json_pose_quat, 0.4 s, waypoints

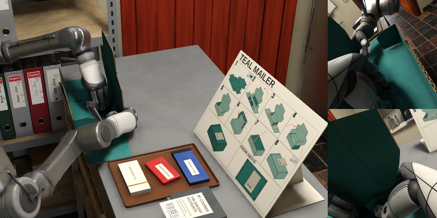R 591 -49 904, 26 88 -40, 96 -28 0, 12, tips 16 37 134, 25 63 135, 7 66 135, -12 64 132. L 568 70 879, 7 -3 -100, 6 100 -3, 28, tips 15 -28 134, 24 -72 136, 6 -73 135, -11 -73 131. Base. Camera -71 -1319 1864, 46 70 -55, 83 -55 0
{"right": {"position": [0.591, -0.049, 0.904], "rotation": [0.329, -0.670, -0.501, -0.438], "gripper": 0.012, "thumb": [0.016, 0.037, 0.134], "index": [0.025, 0.063, 0.135], "middle": [0.007, 0.066, 0.135], "ring": [-0.012, 0.064, 0.132]}, "left": {"position": [0.568, 0.070, 0.879], "rotation": [0.035, 0.027, 0.999, -0.014], "gripper": 0.028, "thumb": [0.015, -0.028, 0.134], "index": [0.024, -0.072, 0.136], "middle": [0.006, -0.073, 0.135], "ring": [-0.011, -0.073, 0.131]}, "base": [0.000, 0.000, 0.000]}

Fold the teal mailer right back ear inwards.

{"right": {"position": [0.580, -0.064, 0.904], "rotation": [0.329, -0.671, -0.500, -0.437], "gripper": 0.039, "thumb": [0.014, 0.022, 0.134], "index": [0.025, 0.079, 0.135], "middle": [0.006, 0.079, 0.135], "ring": [-0.012, 0.076, 0.132]}, "left": {"position": [0.567, 0.072, 0.868], "rotation": [0.033, 0.026, 0.999, -0.019], "gripper": 0.031, "thumb": [0.014, -0.026, 0.135], "index": [0.024, -0.073, 0.136]}}
